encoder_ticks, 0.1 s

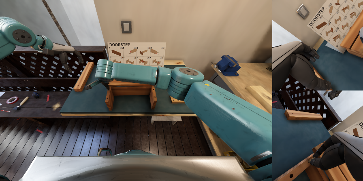R joints 78 -10 -86 74 41 -74 62, 471 171 166, 0 0 -100, 91 42 0, 0, tips 15 38 124, 16 57 125, 7 44 64. L joints 87 66 -74 99 79 -64 16, 532 331 277, 0 0 -100, -95 32 0, 71, tips 15 -4 124, 21 -90 125, 4 -90 125. Torso joints 407. Base. Head 0 52. Camera 114 0 582, 62 0 -78, 0 -100 0
2937,1934,1073,2893,2519,1209,2758,0,15,38,124,16,57,125,7,44,64,3037,2794,1205,3173,2952,1318,2227,71,15,-4,124,21,-90,125,4,-90,125,407,0,0,2048,2047,2634

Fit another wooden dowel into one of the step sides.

2936,1934,1072,2890,2519,1212,2756,0,16,46,122,17,50,123,6,44,64,3037,2794,1205,3173,2952,1318,2228,72,15,-4,124,21,-90,125,4,-91,125,407,0,0,2048,2048,2633
